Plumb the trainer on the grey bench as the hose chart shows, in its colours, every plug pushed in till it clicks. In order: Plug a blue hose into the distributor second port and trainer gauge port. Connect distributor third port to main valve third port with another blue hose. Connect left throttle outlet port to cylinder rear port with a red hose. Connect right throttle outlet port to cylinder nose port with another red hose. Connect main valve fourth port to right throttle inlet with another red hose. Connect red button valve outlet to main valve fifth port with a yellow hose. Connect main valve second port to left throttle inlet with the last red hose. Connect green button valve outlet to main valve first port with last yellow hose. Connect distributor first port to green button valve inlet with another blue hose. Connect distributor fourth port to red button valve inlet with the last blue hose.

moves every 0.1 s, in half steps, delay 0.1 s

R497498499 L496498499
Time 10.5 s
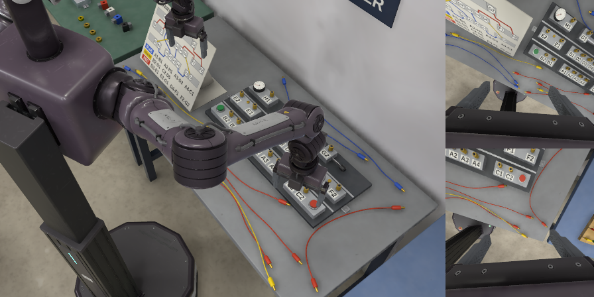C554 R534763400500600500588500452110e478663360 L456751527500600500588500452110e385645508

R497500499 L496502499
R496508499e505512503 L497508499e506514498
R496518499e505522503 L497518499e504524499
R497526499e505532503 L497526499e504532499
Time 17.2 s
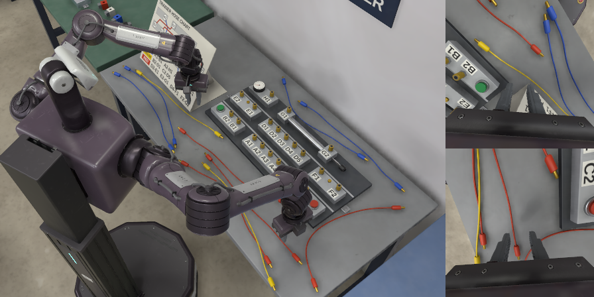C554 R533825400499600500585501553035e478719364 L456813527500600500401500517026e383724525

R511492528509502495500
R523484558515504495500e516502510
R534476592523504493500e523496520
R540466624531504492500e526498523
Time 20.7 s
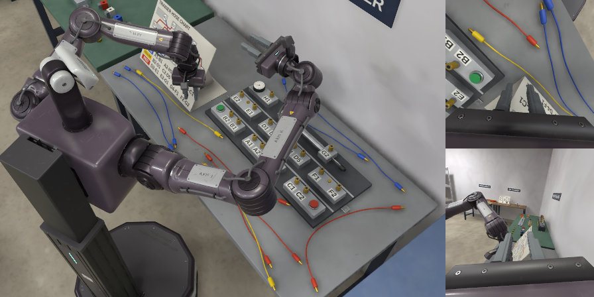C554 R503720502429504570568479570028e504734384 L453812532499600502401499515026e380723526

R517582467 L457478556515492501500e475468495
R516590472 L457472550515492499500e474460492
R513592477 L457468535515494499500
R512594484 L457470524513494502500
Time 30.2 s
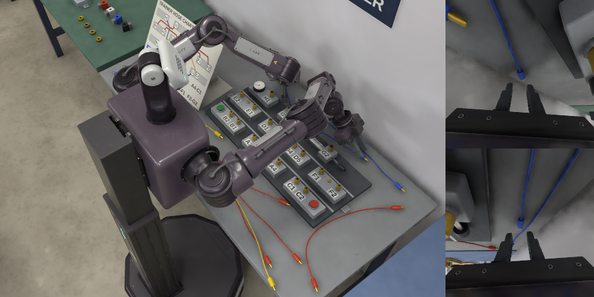C554 R603828478555574461558500581026e541741445 L542828573510571570401500513026e474738534

R497526499 L496526499
R495520497 L497520499
R497508499
hold
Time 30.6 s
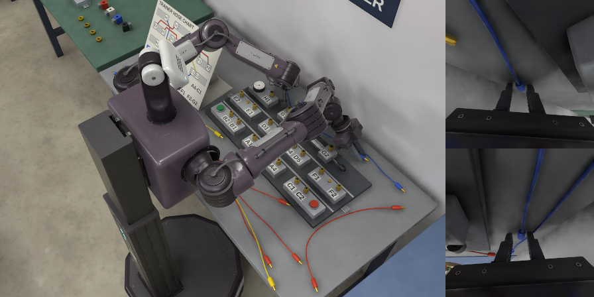C554 R604833478555574461558500581026e541745446 L542833573509571570401500513026e474743535

L497498499
R497498497500502500474 L497500499500500500474
hold
R497498499500500500500
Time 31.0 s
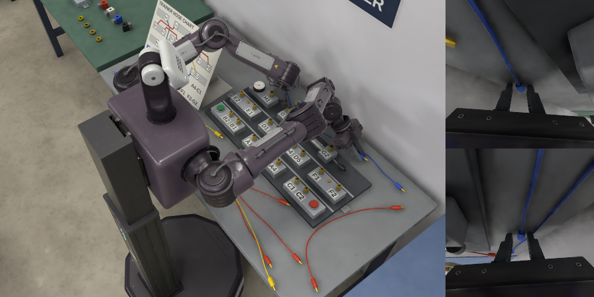C554 R604833478554574461559500581026e541745446 L542833573510571570401500513026e474744535

R497498499
hold
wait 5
L497496499
hold
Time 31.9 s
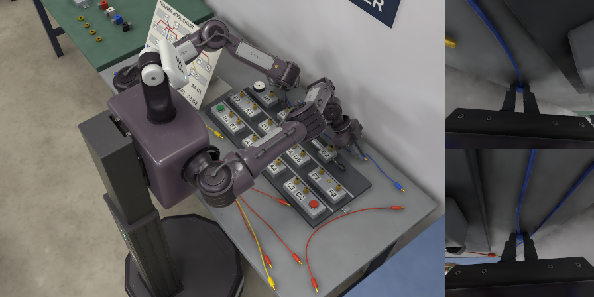C554 R604833478555574461558500581012e541745446 L542833573509571570401500513012e474744535

hold
hold
R492484496504500505500 L497488499497496497500
R488470495508500510500 L497476499492490490500
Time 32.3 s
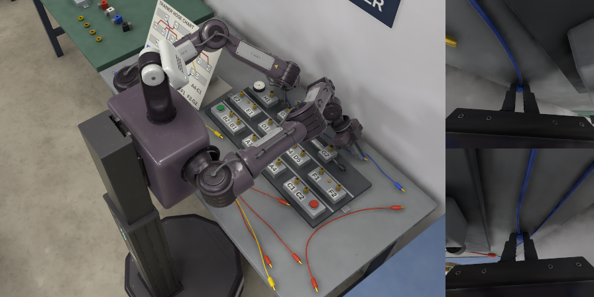C554 R604833478555574461558500581012e541745446 L542833573509571570401500513012e474743535

R484470495511502513500 L497472497489484485500
R481476494514502517500 L497476497484480482500
R479476494517502520500 L496478499481476479500
R477476495517502520500 L496476499481476479500
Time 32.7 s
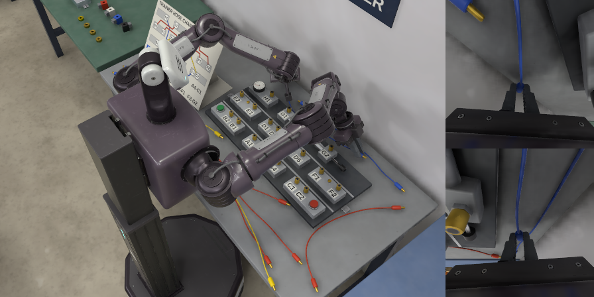C554 R600827477545583468559499581012e544739439 L542828573510577563401513499012e471741538

R473476494517502520500 L495476497482476478500
R470474493517502520500 L494476496482476476500
R467474494515502520500 L494476496480476477500
R465474495515502520500e507482462 L494474494481476479500
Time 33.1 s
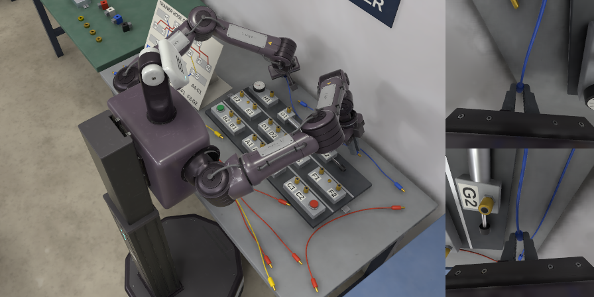C554 R595822476531592479561498580012e548733427 L542823573512583554407528478012e466738544

R462474493517502520500e503476459 L491474492482476478500
R458474493517502520500e501476458 L489474491482476478500
R456474493517502520500e502484460 L487476487481476479500
R454472494517502520500 L487478485481476479500
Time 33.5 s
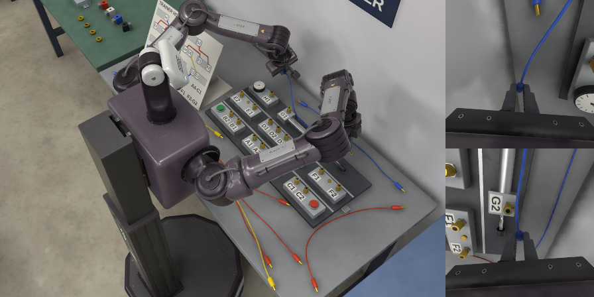C554 R586817475517598490562497578012e549728417 L540818571518588544418538457012e459737550

R450474495516502522500 L484480484481476479500
R449476498516502522500 L484480482480476477500e463496522
R445478499517502520500 L483482480482476476500e461500523
R443480500517502520500 L482482478482476478500e461508523
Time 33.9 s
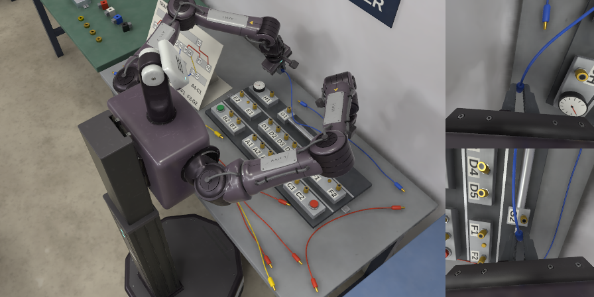C554 R576812475501600503564497577012e550726405 L537813567525590535435543437012e450736556

R442482502515500520500 L480486477481476479500e461510521
R441486505515500520500 L482486478481476479500
R439490507517502520500 L482486478481476479500
R437492508517502520500 L482486476481476479500
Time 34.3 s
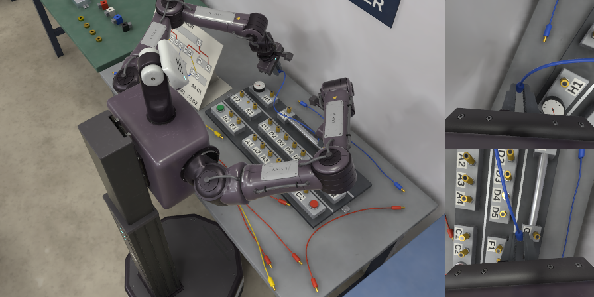C554 R563808476487598515565497576012e551729395 L534810563534590528455541421012e440737561

R437494508517502520500 L484488476482476476500
R438496510518502522500 L484488476482476476500
R439498512518502522500 L484490476481476479500
R439498512517502520500 L488490475481478479500
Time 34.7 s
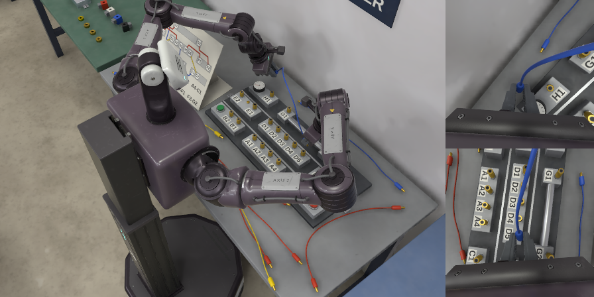C554 R550807478472592527566498575012e551734386 L530808557545586522478535409012e430741564

R440500509515502520500 L488492475482478478500
R442500508517502520500 L487494473481476479500
R444500510517502520500 L491494473480476477500
R444502510517500520500 L493496473482476476500
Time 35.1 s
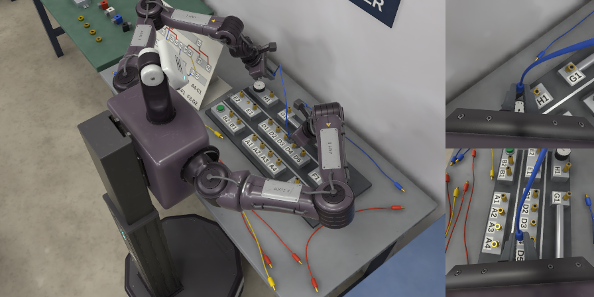C554 R537807480460583539568498573012e551741379 L528806552555581519500523403012e422744566

R444502510517500520500 L496498474482476478500e478512503
R446502509517502520500 L496504476481476479500e486512502
R452504507514502517500 L498508480483478480500
R456504506510502511500 L497514484486482483500
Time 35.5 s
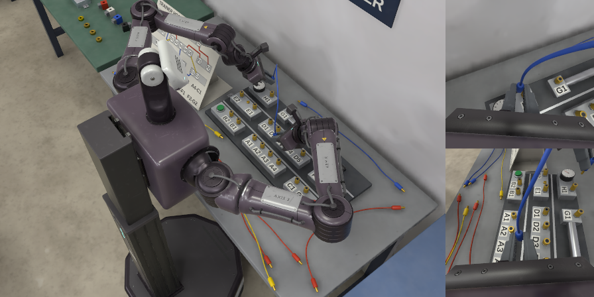C554 R526808482449571549569500573012e550747373 L528807547564574519521507402012e417748567

R456508506 L497518490490488489500
R456512506501500502500 L499518496
R472508505 L499512498499500498500
R490502501
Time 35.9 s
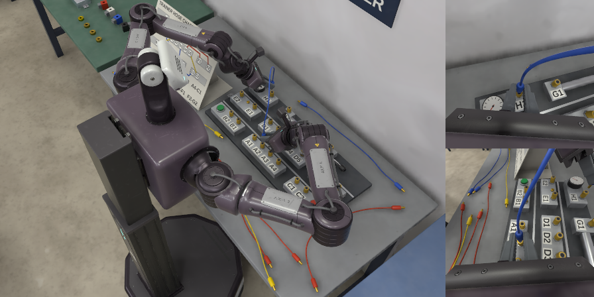C554 R516810484446567551569500572012e550750372 L528810545568571520528500404012e415751568

hold
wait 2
L497498499
R499500498
R500506500 L499504498501498497500
